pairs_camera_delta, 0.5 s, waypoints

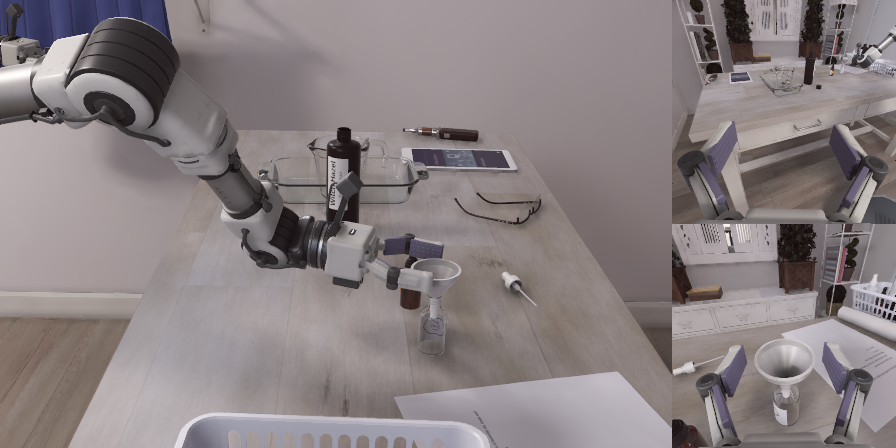R 124 54 1027, 96 18 -20, -26 37 -89, 82. L -596 -353 1746, 92 23 -32, -39 37 -84, 96. Camera 1452, 1 -92 -39

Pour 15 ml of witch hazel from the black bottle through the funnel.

R: position x=-50 y=-30 z=+29 rotation rx=-0.1 ry=-3.4 rz=+1.6 grip=+2 | L: position x=+0 y=+0 z=+0 rotation rx=+0.0 ry=+0.0 rz=-0.1
